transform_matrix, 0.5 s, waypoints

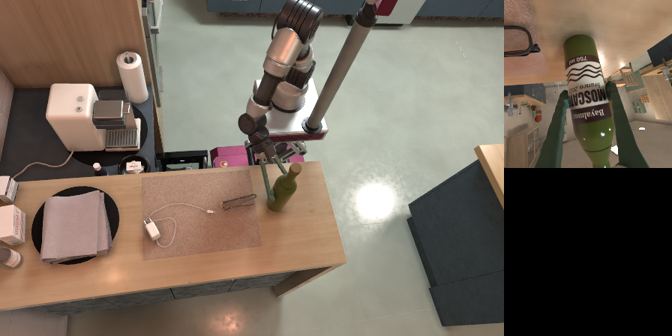R 179 483 1159, -35 78 -52, -91 -41 0, 74. Camera 504 901 2219, -20 -43 -88, -98 15 14
matrix: 0.212 -0.911 -0.353 0.179 -0.475 -0.412 0.778 0.483 -0.854 0.003 -0.520 1.159; gripper: 0.074

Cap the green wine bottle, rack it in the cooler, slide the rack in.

matrix: 0.212 -0.913 -0.348 0.181 -0.479 -0.407 0.778 0.478 -0.852 0.002 -0.524 1.175; gripper: 0.065
